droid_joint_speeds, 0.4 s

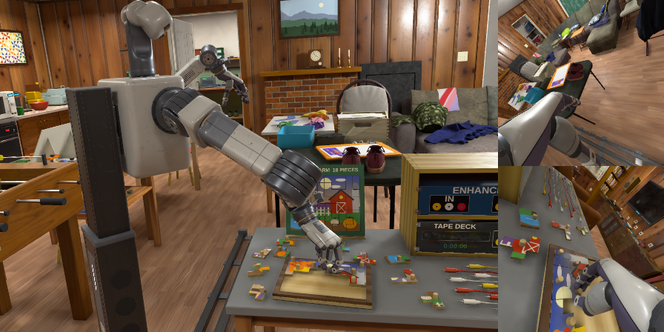R joints 31 66 -73 115 25 -95 136, 371 -415 33, -2 -5 -100, 19 -98 4, 10, tips 14 34 125, 23 57 125, 6 60 125, -10 42 58, -22 41 53. L joints 76 57 -44 110 66 -98 40, 550 296 446, 0 0 -100, -100 0 0, 96, tips 15 12 123, 21 -106 124, 4 -106 125, -13 -107 122, -28 -104 102. Torso joints 753. Base. Camera -388 -1172 611, 54 80 -25, 82 -57 -6

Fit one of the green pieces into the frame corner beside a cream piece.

[0.06, 0.02, 0.03, 0.17, 0.00, -0.11, -0.10, 0.82, 0.002, -0.004, 0.000, 0.000, 0.006, -0.001, 0.000, 0.004, 0.000, 0.000, -0.002, 0.004, 0.001, -0.004, 0.008, 0.00, 0.00, 0.00, 0.00, 0.00, 0.00, 0.00, 0.00, 0.000, 0.000, 0.000, 0.000, 0.000, 0.000, 0.000, 0.000, 0.000, 0.000, 0.000, 0.000, 0.000, 0.000, 0.000, 0.000, 0.000, 0.000, 0.000]
